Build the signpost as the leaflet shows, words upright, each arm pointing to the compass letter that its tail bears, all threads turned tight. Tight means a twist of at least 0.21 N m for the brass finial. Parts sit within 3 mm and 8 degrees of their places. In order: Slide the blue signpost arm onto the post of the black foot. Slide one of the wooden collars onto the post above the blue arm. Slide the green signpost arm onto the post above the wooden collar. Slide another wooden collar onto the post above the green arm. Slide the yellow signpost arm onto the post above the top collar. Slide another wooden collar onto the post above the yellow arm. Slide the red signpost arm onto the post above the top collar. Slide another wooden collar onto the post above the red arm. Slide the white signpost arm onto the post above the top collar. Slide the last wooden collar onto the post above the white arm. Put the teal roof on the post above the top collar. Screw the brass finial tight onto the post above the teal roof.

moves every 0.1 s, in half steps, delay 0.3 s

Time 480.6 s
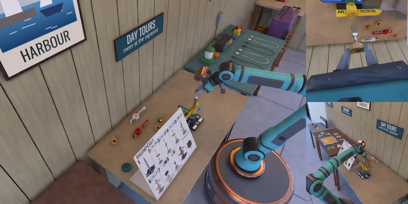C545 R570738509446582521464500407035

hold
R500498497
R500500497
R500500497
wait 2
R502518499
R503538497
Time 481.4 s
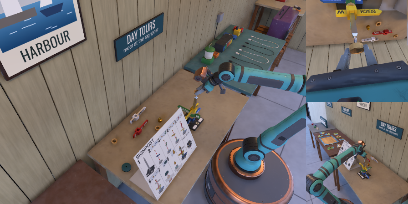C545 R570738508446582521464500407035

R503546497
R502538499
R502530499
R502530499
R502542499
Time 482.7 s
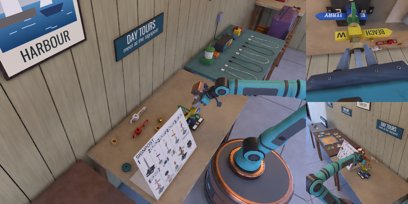C545 R570765508446582521464500407035

R502500499498500501524
hold
hold
hold
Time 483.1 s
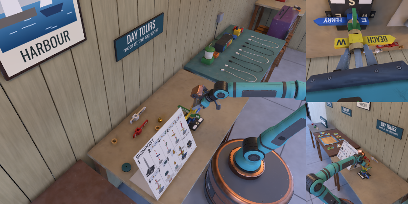C545 R570770508446582521464500407035

hold
hold
R515474493502500499500
R530450489502498499500
R538418487502490499500
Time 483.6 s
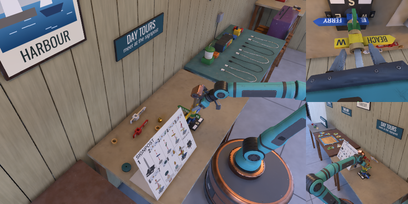C545 R570770508446582520464499407059

R533402489500482497500
R509400498500472497500
R482412506499466496500
R449438510499462496500
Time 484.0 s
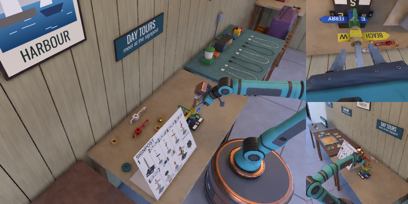C545 R575760507446582519468500405059

R421464507500458496500
R394492498500454496500
R377510488498450494500
R367526479499450496500
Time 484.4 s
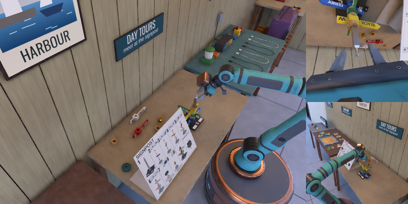C545 R570745507445584507489501401059

R367534473499450496500
R370542468500452498500
R374548466500452500500
R375556465500454502500
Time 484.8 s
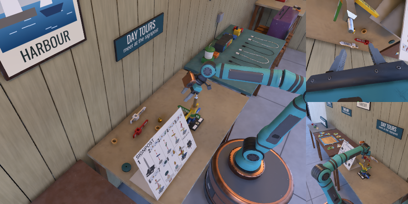C545 R547747505449585490521500402059

R378562463498454504500
R380566461498456504500
R384568460495456505500
R387572459494458505500
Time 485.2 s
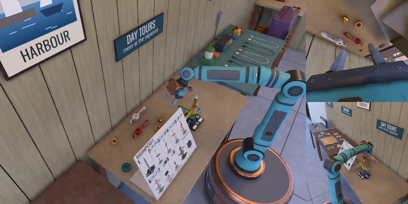C545 R524757499455586475549501413059

R389576459494458504500
R394582458496462505500
R404584458495466504500
R426582464495474504500
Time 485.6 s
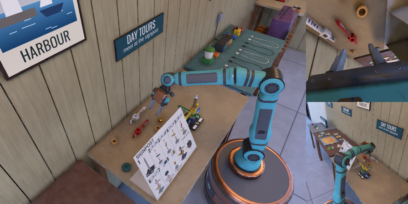C545 R501771492462584461572500430059

R449576468498482503500
R472562477
R487544484
R495524493
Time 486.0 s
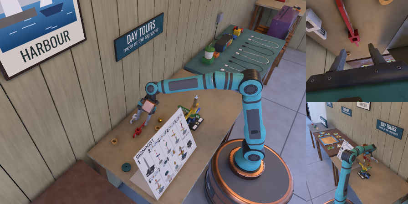C545 R484787484470582452584500446059

hold
hold
R503496500
hold
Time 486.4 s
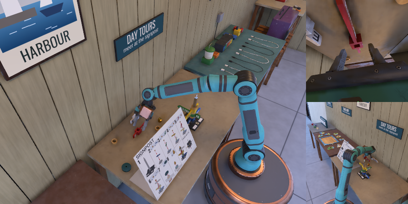C545 R481795482470582451586500448059

hold
hold
R503496503
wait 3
R501512496498500499500
R499528492
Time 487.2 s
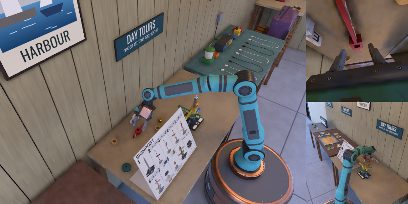C545 R481795482470582451585500448059

R498536490
R497532492
R498518493
R501508496499500502500
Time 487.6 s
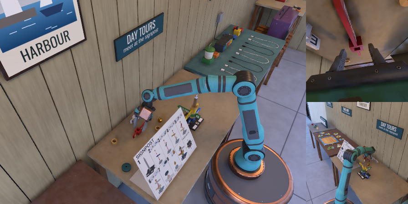C545 R481798481471582451585500448059

R501500498
hold
hold
R503496500500500500460
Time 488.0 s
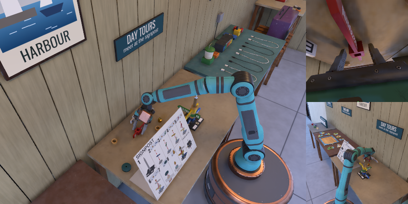C545 R480802480470582451586500448059

R503496500500500500460
R503496500500500500460
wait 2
R502496501500500500460
R502496501500500500490
R502496501500500500490
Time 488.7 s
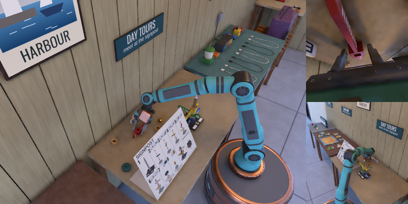C545 R480802480470582450585500448043

R503496500500500500490
hold
hold
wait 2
R504470501
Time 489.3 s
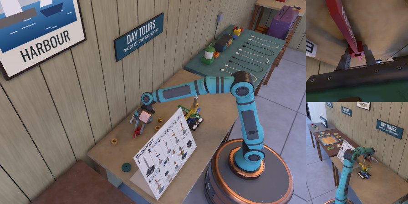C545 R480802480471582450586499448034

R507442504500502503500
R522414509501510501500
R542404516502522501500
R565400525502534501500
R584402534502544501500
R596406540500550500500
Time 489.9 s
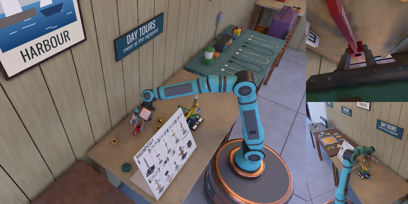C545 R482794480469582451584500446034

R600412542500554500500
R602416542501554498500
R605418540503554499500
R608422537502556499500
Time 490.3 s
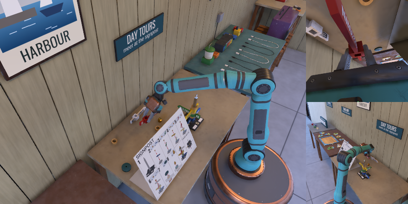C545 R495776486458582461568500427034

R610424535502556500500
R612426529500558500500
R614430524500558500500
R617432518500558500500
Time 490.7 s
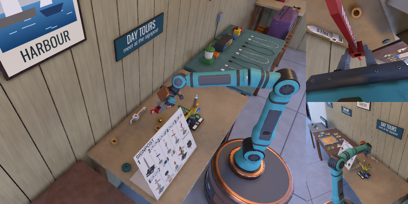C545 R514762493447582478538500408034

R620434517502556500500
R622436518502558501500
R622440520501558502500
R617448521500554500500
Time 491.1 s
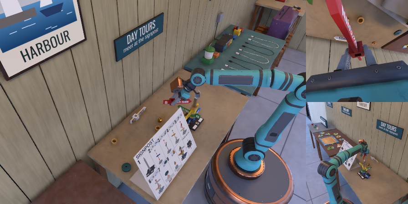C545 R535749498443582499502500400034

R607456522500550500500
R586472525502544499500
R565488525502538499500
R535506527500526497500
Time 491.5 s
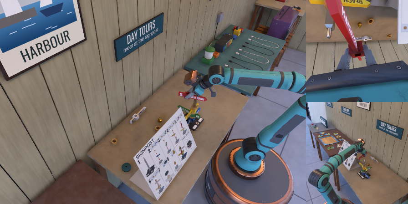C545 R557738502445581519467500406034

R514516523500516497500
R503512515501508498500
hold
hold
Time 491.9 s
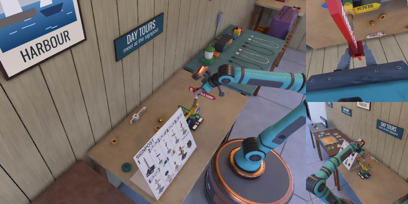C545 R570735507452582532445500417034

R501498498
hold
hold
hold
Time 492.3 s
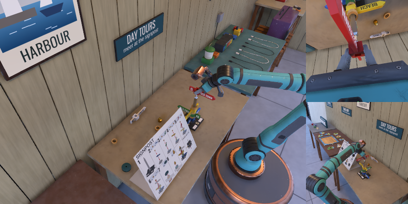C545 R570737509454582534442501419034

R500500497
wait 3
R505518496497502500500
R505538496
R505546496
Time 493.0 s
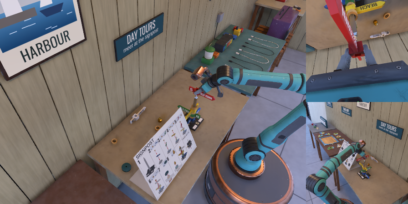C545 R570737509454582534442501419034

R502542497
R502544497
R501552498
R502572497
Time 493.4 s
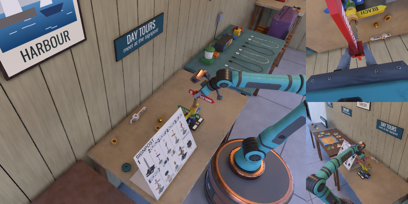C545 R570744508454582533441500419034

R504582498
R504574498
R504556498
R502532497
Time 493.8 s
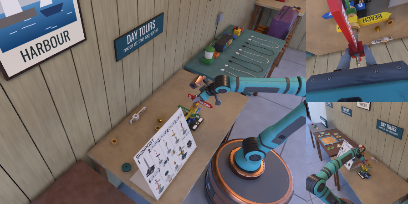C545 R570755508453582534441500419034

R502516497
hold
R504500498500500500526
hold
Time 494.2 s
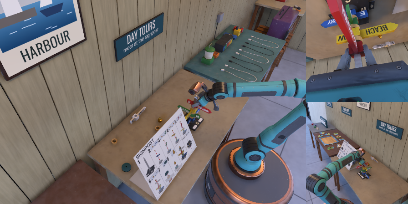C545 R570765508454582534441500419034

hold
R501498498
hold
hold
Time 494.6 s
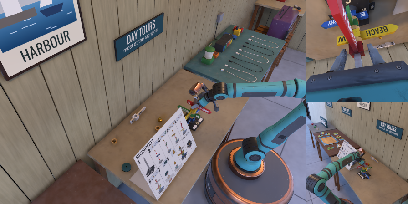C545 R571765508454582534441500419060

R513478489
R525454483
R531430481498494499500
R526420485497488498500
R508422496496482495500
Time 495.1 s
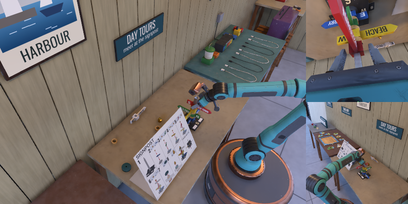C545 R571763507454582534441500419060

R488432509498478493500
R459454521496472492500
R438474525495468490500
R417500518495466490500
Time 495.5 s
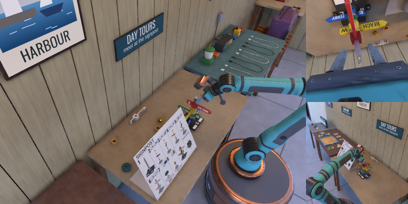C545 R575749505453583528448500415060

R402522505496464490500
R393542487496462490500
R386554476498460488500
R388564467499460488500
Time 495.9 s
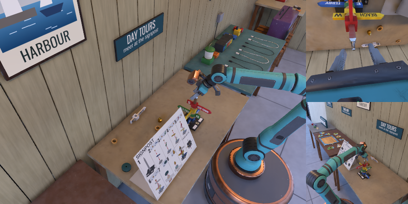C545 R563746509454587516466500406060

R389568465498460489500
R396574466498458492500
R401580466499458494500
R409588464500456496500
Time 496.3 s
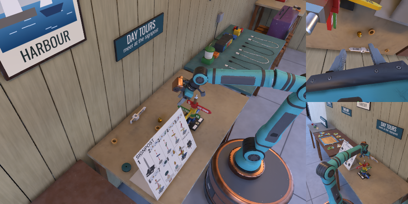C545 R542757505458591504491501400060

R419594460499456498500
R434600456498460501500
R452602452499466502500
R471594456498476502500
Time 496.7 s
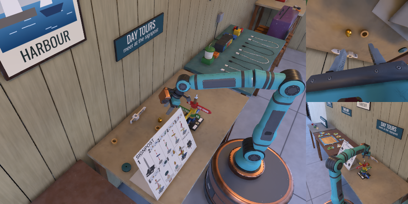C545 R523772498463593493519500402060

R483582468498484502500
R491562481
R496544490
R498522496
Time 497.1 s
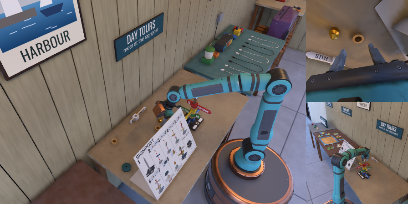C545 R514791490465592485538500408060

R500506500
hold
hold
hold
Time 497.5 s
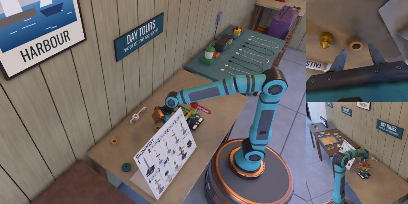C545 R513799488465592484540499409060

hold
R504496502
hold
hold
R502496500
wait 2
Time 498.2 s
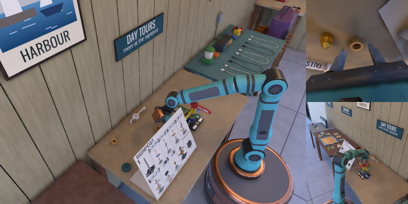C545 R513799488465592484540499408060

R500514500502498500500
R496528498
R496528498
R498514498
R502502500
hold
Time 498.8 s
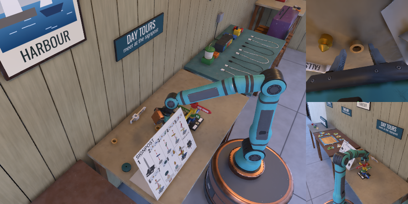C545 R512802488465592484541500409060

R502498500500500500460
R502498500500500500460
R502498500500500500460
R502496502500500502490
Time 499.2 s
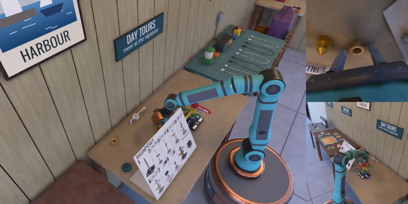C545 R512804488465592484541500409058

R502496502500500502490
R502496500500500500490
hold
R502498500
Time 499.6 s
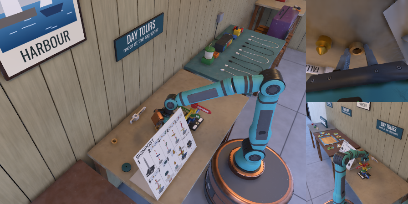C545 R512804488464592484541500409037

hold
hold
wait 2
R502472500
R504444504
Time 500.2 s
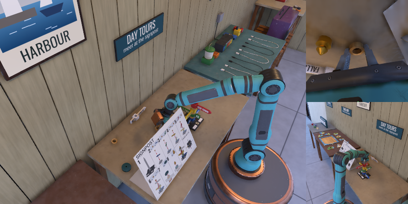C545 R512804488465592484541500409037

R514410518500506500500
R525390533500514500500
R542378544500522498500
R557378547502526498500
R574384543502530500500
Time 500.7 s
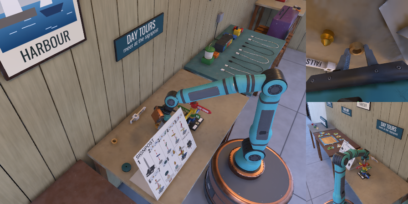C545 R513796489465592485540500408037

R586388534502530500500
R593392526500532500500
R598396520500534500500
R601400515501536502500
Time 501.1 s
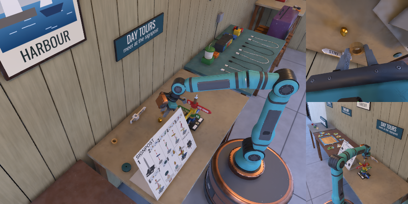C545 R522774497464593490525500403037

R604404511501536502500
R606406509501536502500
R606412510500534500500
R598428511500532500500
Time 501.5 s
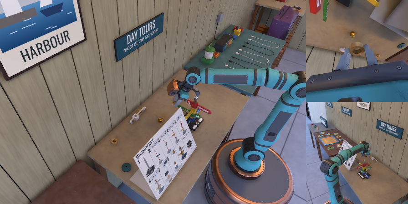C545 R540755501462592498504500400037

R590446514500530500500
R574472519502526499500
R559494520502522499500
R534512521502516499500
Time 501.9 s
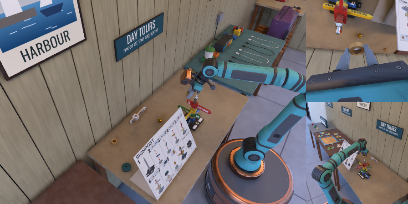C545 R559738503461592507482500402037

R515518516500512500500
R504514510
hold
hold
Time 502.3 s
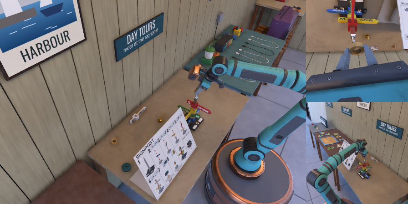C545 R570736507463592513467500405037

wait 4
R501498496
hold
hold
hold
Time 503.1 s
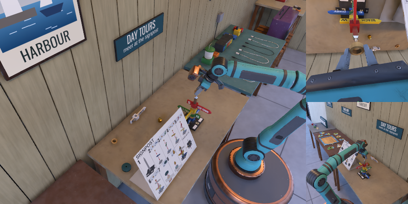C545 R570738508464592514465500406037

R503520500
R501538501
R501546501
R503538500
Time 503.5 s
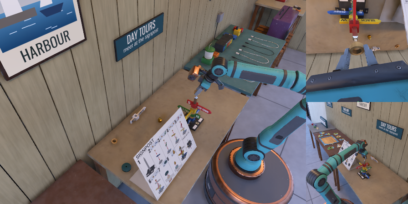C545 R570738508464592514465500406037

R504530499
R503528497
R501538499
R500548500
